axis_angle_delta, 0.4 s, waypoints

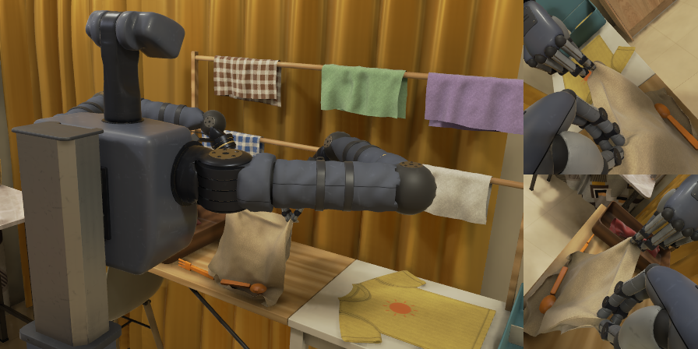R 415 -220 218, 0 0 -100, 11 99 0, 0, tips 16 45 122, 23 57 125, 6 53 124, -10 43 56, -22 42 51. L 440 -43 222, 0 0 -100, 15 99 0, 0, tips 17 -43 123, 24 -56 125, 6 -53 124, -10 -43 56, -22 -41 51. Base. Camera -715 -689 680, 86 43 -28, 46 -89 4

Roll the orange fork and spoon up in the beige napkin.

right position: 0.1 0.3 3.2; thumb: 0.1 1.0 -0.4; index: -0.1 -0.6 -0.3; middle: 0.0 -0.4 -0.2; ring: 0.0 0.0 0.0; little: 0.0 0.0 0.0
left position: -0.2 0.5 3.0; rotation: -0.02 -0.03 1.00 1.3; thumb: 0.0 -1.2 -0.5; index: -0.2 0.8 -0.3; middle: 0.0 0.6 -0.3; ring: -0.1 0.0 0.0; little: 0.1 0.1 0.1
base: 0.0 0.0 0.0
